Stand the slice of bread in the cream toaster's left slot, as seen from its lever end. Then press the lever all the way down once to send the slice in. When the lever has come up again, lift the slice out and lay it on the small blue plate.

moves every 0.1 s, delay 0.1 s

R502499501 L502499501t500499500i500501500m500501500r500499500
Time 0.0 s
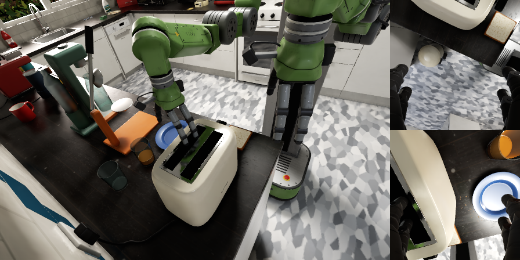C544 R471599351500600497438502578126t518426647i518574647m482574647r482426647e514554416 L537571323496600501518499598126t518574647i518426647m482426647r482574647e590537374

L502500502500501500500t500494500i500506500m500506500r500494500
L501501504499503499500t500488500i500512500m500512500r500488500
R501498503 L501503506498507498500t500489500i500512500m500512500r500488500
R501498504499500501500 L500505509498511497500t500491500i500511500m500511500r500489500
R501499505 L500507511497515496500t500494500i500511500m500511500r500489500
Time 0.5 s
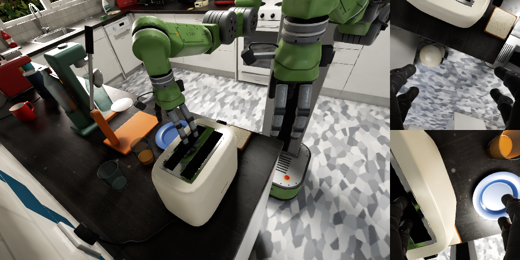C544 R472599351499600496438503578126t518426647i518574647m482574647r482426647e514554416 L537572325499600500528501596105t518561647i518440647m482440647r482560647e590537376

R501499506500500501500 L500508512496517496500t500495500i500511500m500511500r500489500
R500498507500500501500e499499500 L500508513496517495500t500495500i500511500m500511500r500489500e495511509
R500498507499500502500e501504503 L499508513496518495500t500493500i500511500m500511500r500489500e495507504
R500497507 L499509512496518495500t500492500i500511500m500511500r500489500
R500497508499500502500 L500509513496518495500t500491500i500512500m500512500r500488500
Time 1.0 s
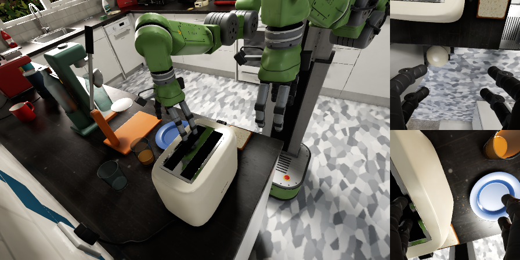C544 R471598354497600495438502578126t518425646i518574647m482574647r482426647e515556419 L536577331507599491558504581078t518551647i518456647m482456647r482544647e589541383

R499498510499500502500 L500509513496518495500t500491500i500512500m500512500r500488500
R500498511499500502500 L500508513497517495500t500491500i500512500m500512500r500488500
R500497510499500502500 L499508513497517495500t500492500i500505500m500505500r500495500
R499497511498500503500 L499509512496518495500t500490500i500505500m500505500r500495500
R498497512498500503500 L499509511496518496500t500488500
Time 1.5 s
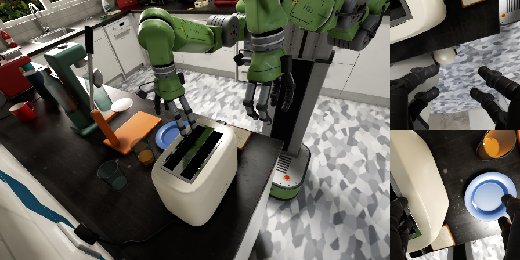C544 R469597360492599491438502578126t518426647i518574647m482574647r482426647e517560424 L535583338511597480585501553049t518535647i518470647m482470647r482530647e590546390

R499497512499500503500 L500509511496518496500t500495499i500510498m500510498r500490498
R499496513499500503500 L500509512496517495500t500485496i500526492m500526492r500474492
R499496513498500503500 L499509512497517495500t500497499i500503499m500503499r500497499
R499497513498501503500 L499509511497518495500t500500501i500492502m500492502r500508502
R499497513499500503500 L499509511496518495500
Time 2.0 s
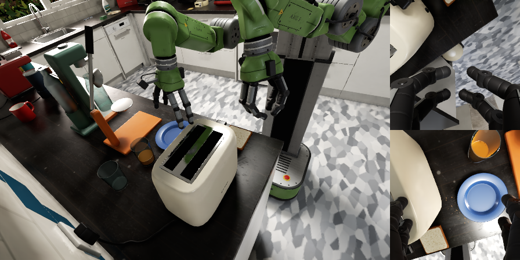C544 R468595366487598488438501578126t518426647i518574647m482574647r482426647e519564429 L534588343512595470597496525030t518526646i518480645m482480645r482520645e592552397

R499496513499500503500 L500508511496518495500t500502501
R499496513498500503500 L500509511496518495500
R499496513498500503500 L499509511496518496500i500499500m500499500r500501500
R498497513499500503500 L499509511496517496500
R498497512499500503500 L499509510496517495500
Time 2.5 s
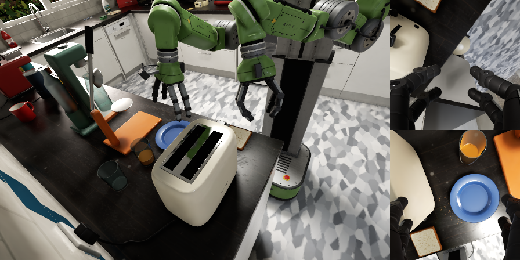C544 R466594373481597485438500578126t518426647i518574647m482574647r482426647e522568435 L532593349507591459598487488040t518528647i518472647m482472647r482528647e596558404

R499496512498500503500 L499509510496518495500
R499496513498500503500 L499509510497518495500
R499496513499501503500 L500508510496517495500
R499496513499501503500 L500509510496517496500
R499496512498500503500 L499509509496518496500
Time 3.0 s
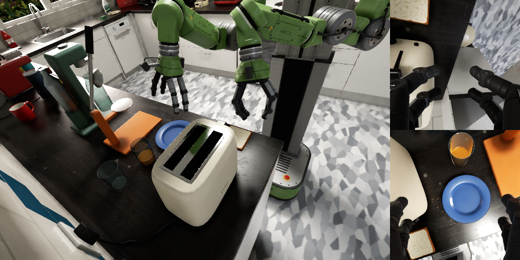C544 R464592379476595482438499579126t518426647i518574647m482574647r482426647e524571441 L531598353501587452589477461040t518528647i518472647m482472647r482528647e600566409

R499497512498500503500 L499509509496518495500
R499497513498500503500 L499509510497518495500
R499497513499500503500 L499509509497518495500
R499496513499500503500 L498509509496518496500
R498497513498500503500 L498509509496518496500
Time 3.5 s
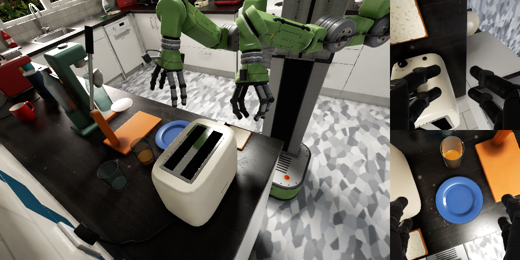C544 R462590387470593478438499579126t518426647i518574647m482574647r482426647e526574446 L529603359490584447565465433040t518528647i518472647m482472647r482528647e606573413

R498497512498500503500 L499509509496517495500
R499497512499500503500 L499509509496517495500
R499496513499500503500 L499509508496518496500
R499496513498501503500 L499508508496518496500
R499496512498501503500 L498508508496518495500
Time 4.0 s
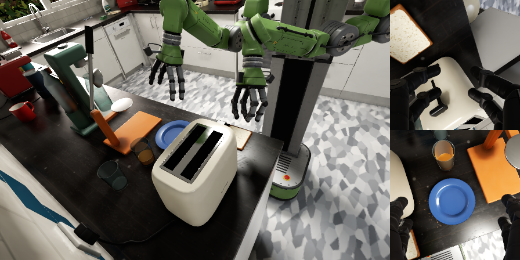C544 R461589393465590475439498579126t518426647i518574647m482574647r482426647e528578451 L527608363480581445539455419040t518528647i518472647m482472647r482528647e612578416

R499497512498500503500 L498509508497518495500
R498497513498500503500 L498509508497518496500
R498497513499500503500 L498509508496517496500
R499497512499500503500 L498508508496517495500
R499497512498500503500 L498508508496518495500
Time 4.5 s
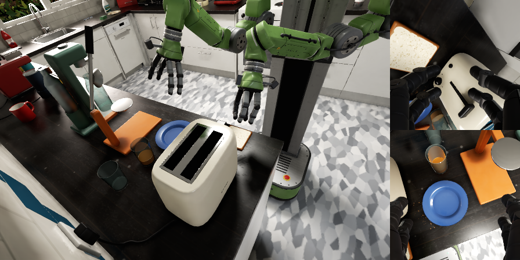C544 R459588399460587472439497579126t518426647i518574647m482574647r482426647e530581455 L525613367470580448505447415040t518528647i518472647m482472647r482528647e617581417

R499497512498500503500 L498509507496518496500
R499497511499500502500 L498509507496518496500
R499497510499500502500 L498508507496518496500
R499497509499500502500 L498509507497518495500
R500497508499501502500 L497509506497518495500
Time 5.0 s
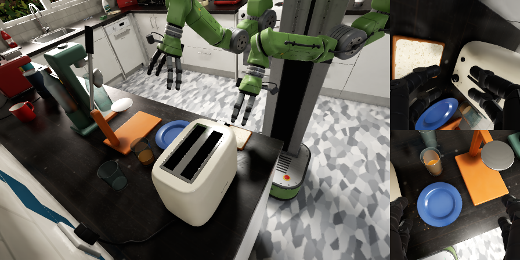C544 R457586405457585469439497579126t518426647i518574647m482574647r482426647e532583459 L523618371461580455472443423040t518528647i518472647m482472647r482528647e621583418

R500498507499501502500 L497508506496518496500
R500498507499500502500 L497508507496518496500
R500498506499500502500 L497509507496518496500
R500498505 L497509506497518495500
R500498504500500501500 L498508506497516496500
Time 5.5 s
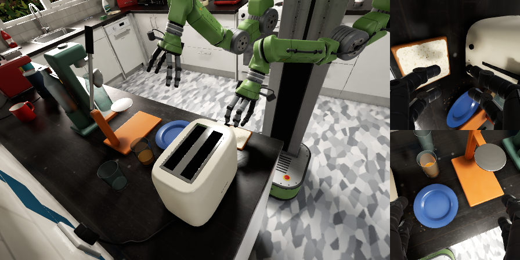C544 R457586408454583468439497579126t518426647i518574647m482574647r482426647e533585461 L520623375454581464443442442040t518528647i518472647m482472647r482528647e622584418

R501499504 L498507505497515497500
R501499503499500501500 L499506504497512497500
L499502503498508498500
L500501502
R502499501 L501500501500501500500
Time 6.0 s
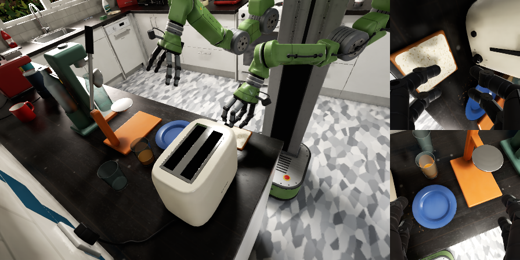C544 R456585409453582468439497579126t518426647i518574647m482574647r482426647e533585462 L519626377451582469430443457040t518528647i518472647m482472647r482528647e623585418

hold
R501499501
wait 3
R503499501 L502499501
hold
L502499500
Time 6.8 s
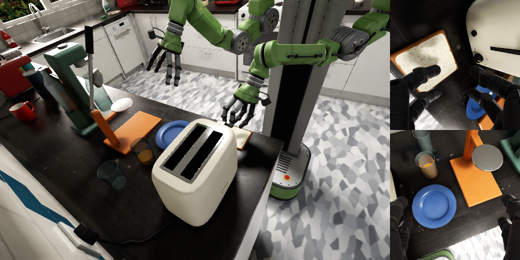C544 R457585409453582468439497579126t518426647i518574647m482574647r482426647e534585462 L519626377451582470430443457040t518528647i518472647m482472647r482528647e623585418

hold
hold
L499505497
L496513493
L494521490
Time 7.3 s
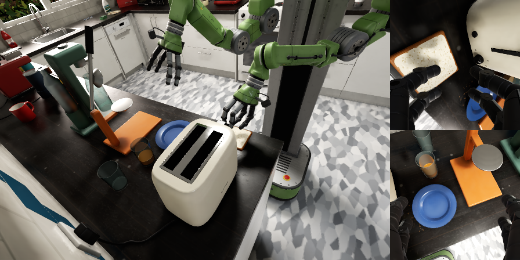C544 R457585409453582468439497579126t518426647i518574647m482574647r482426647e534585462 L518629375452582470430443457040t518528647i518472647m482472647r482528647e622586417

L493524489
L496520492
L500513497
R502498501 L502506502
L504502505
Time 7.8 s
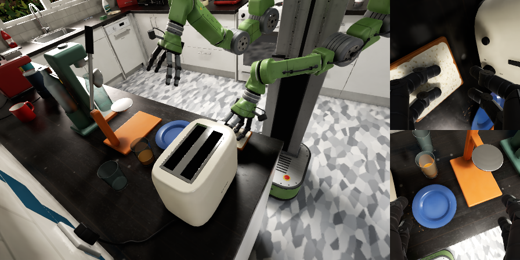C544 R457585409453582468439497579126t518426647i518574647m482574647r482426647e534585462 L516638372451582470430443457040t518528647i518472647m482472647r482528647e619589416

L509500511
L512500516
L514500519
L514500519
L511500515
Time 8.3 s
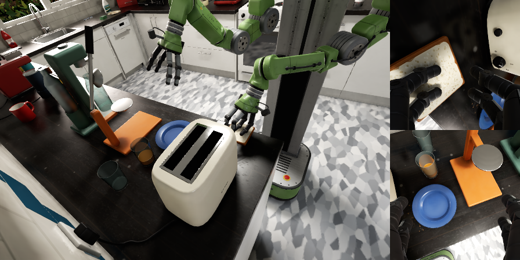C544 R457585409453582468439497579126t518426647i518574647m482574647r482426647e534585462 L522639381451582470430443457039t518528647i518473647m482473647r482528647e627589419

L508499511
L506496507i500499500m500499500
L504493505
L507490507499500503500
L512490512496500506500
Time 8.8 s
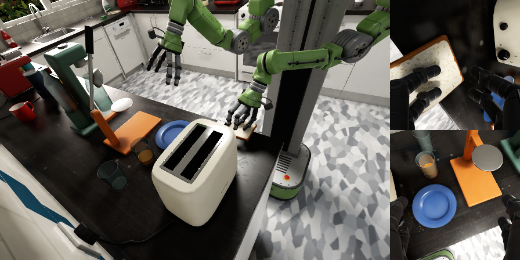C544 R456585409453582468439497579126t518426647i518574647m482574647r482426647e534585462 L525635385449580468432440458040t518528647i518472647m482472647r482528647e631589421

L518496518493500510500
L523502523491500514500
L526506525491500516500
L526508524490500517500
L521512519490500517500
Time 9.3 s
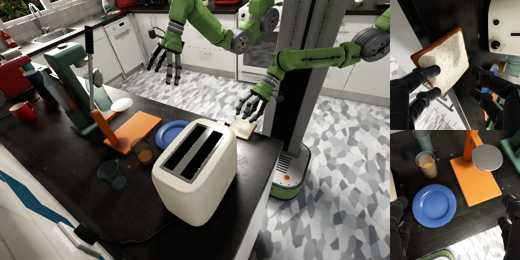C544 R457585410453582468439497579126t518426647i518574647m482574647r482426647e534585462 L536636396433560457449420468040t518528647i518472647m482472647r482528647e655593422

L515516513490501517500
L508521506490501517500
L504525502491500516500
L502521501493500513500
L501513501495500509500
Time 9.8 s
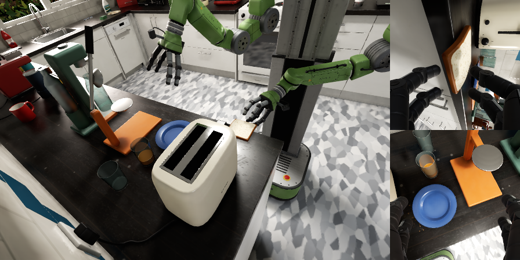C544 R457585409453582468439497579126t518426647i518574647m482574647r482426647e534585462 L540646399419531450474405484040t518528647i518472647m482472647r482528647e662603418

L501506501
L501502500499500501500
L501500500
hold
Lt500498500i500502500m500502500r500498500
L498499498t500494499i500509498m500509498r500491498
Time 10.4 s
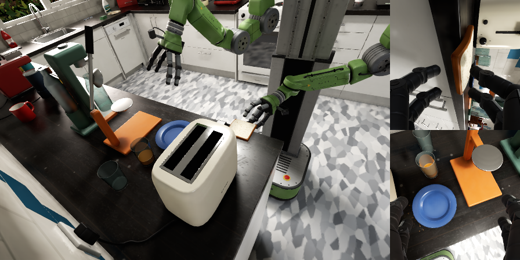C544 R457585409453582468439497579126t518426647i518574647m482574647r482426647e534585462 L540648399418526449478404486040t518528647i518472647m482472647r482528647e662605417

L494499495t500498500i500502500m500502500r500498500
L490498493
L488498491500499500500
L489498491t500501500
L493499494
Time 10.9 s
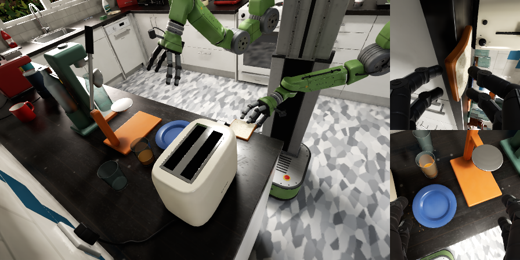C544 R457585409453582468439497579126t518426647i518574647m482574647r482426647e534585462 L534647395418526448478403486035t518525647i518474646m482474646r482526647e658606420

L497499498
L500499500
hold
hold
Lt500497500i500502500m500502500r500497500
Lt500492500i500508500m500508500r500491500
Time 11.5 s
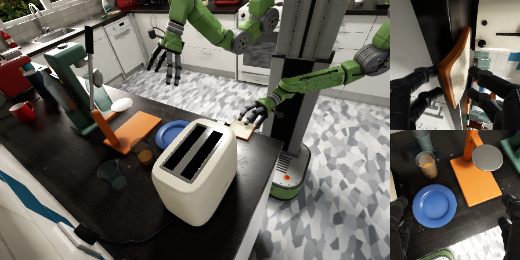C544 R457585409453582468439497579126t518426647i518574647m482574647r482426647e534585462 L533647394419526448478404486035t518525646i518474646m482474646r482525647e657606421

Lt500488500i500512500m500512500r500488500
Lt500490500i500511500m500511500r500489500
Lt500497499i500505498m500505498r500495498
Lt500499500i500501500m500501500r500498500
Lt500498499i500502499m500502499r500497499
Lt500496499i500504499m500504499r500495499
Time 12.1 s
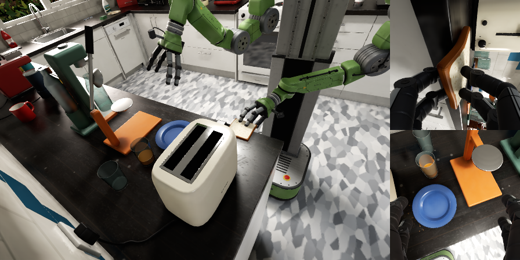C544 R457585409453582468439497579126t518426647i518574647m482574647r482426647e534585462 L533647394419526448478404486013t518515646i518485646m482485646r482514646e657606421

Li500504499
hold
Lm500502500
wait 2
L501497500501499501500
L500492501503497501500
L500485501506494501500
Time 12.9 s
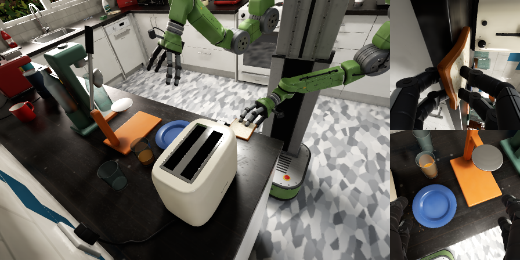C544 R457585409453582468439497579126t518426647i518574647m482574647r482426647e534585462 L533646394419526448478404485008t518512646i518489645m482488646r482511646e657606420

L499479500508492502500
L498474498510490503500
L498470497511489503500
L497467496512488503500
L497466495512488504500
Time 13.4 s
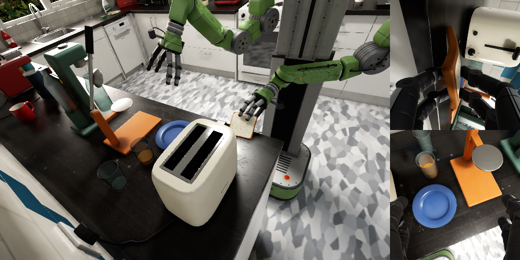C544 R457585409453582468439497579126t518426647i518574647m482574647r482426647e534585462 L532633392427533440487407465007t518512646i518489645m482488646r482511646e653603420

L496466494512488504500
L496466493513488503500
L496465492513487503500
L496465492512487503500
L496465492512488503500
